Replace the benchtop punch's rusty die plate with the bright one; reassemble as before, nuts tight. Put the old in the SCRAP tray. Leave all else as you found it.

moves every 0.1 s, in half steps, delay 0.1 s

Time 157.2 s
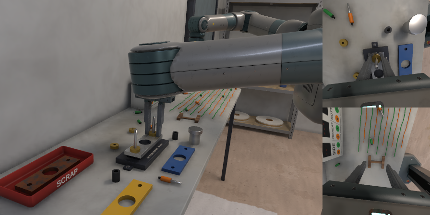C517 R539559539500600500592500462072e609483586 L496588456500600500593500462031e497518371

hold
hold
L502486499
L502462499e497472503
L502430499
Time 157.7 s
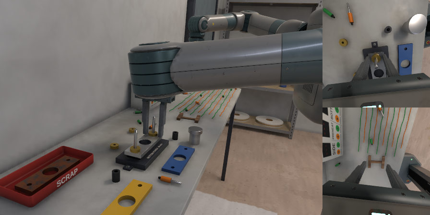C517 R539559539500600500592500462072e609483586 L496587456500600500593500462046e497518371

L501398498
L512390487500500500507
L530396467
L554424440500500500511
L576456413
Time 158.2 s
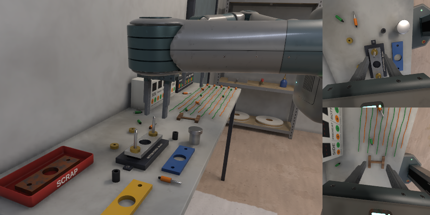C517 R539559539500600500592500462072e609483586 L497570455500600500593500462053e496507370

L588488398501502498511
L593516395
L581548410e510528426
L559582435e511550451
L538598461
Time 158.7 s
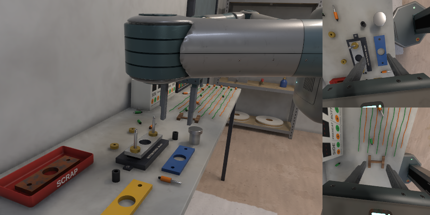C517 R539559539500600500592500462072e609483586 L515569435499600501592501461075e497506353

L520594481
L509568490498500499503
hold
hold
L502502499
